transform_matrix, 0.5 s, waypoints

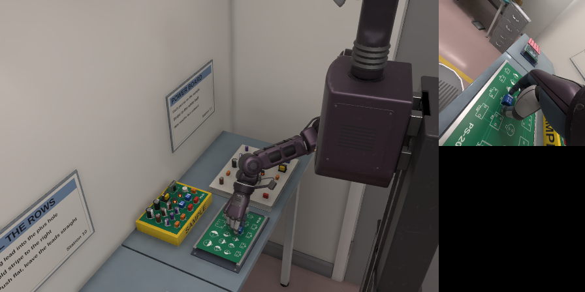R 326 -62 836, 0 1 -100, 16 99 1, 16, tips 13 19 104, 13 59 105, 6 36 61, -9 34 54, -18 33 47. Base. Camera 63 790 1792, 28 -76 -59, -94 -33 -3
matrix: -0.988 0.155 0.001 0.326 0.155 0.988 0.008 -0.062 0.000 0.008 -1.000 0.836; gripper: 0.016; thumb: 0.013 0.019 0.104; index: 0.013 0.059 0.105; middle: 0.006 0.036 0.061; ring: -0.009 0.034 0.054; little: -0.018 0.033 0.047
base: 0.000 0.000 0.000

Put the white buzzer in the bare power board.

matrix: -0.989 0.151 0.002 0.319 0.151 0.989 0.008 -0.100 -0.001 0.008 -1.000 0.869; middle: 0.006 0.036 0.062; little: -0.018 0.033 0.049
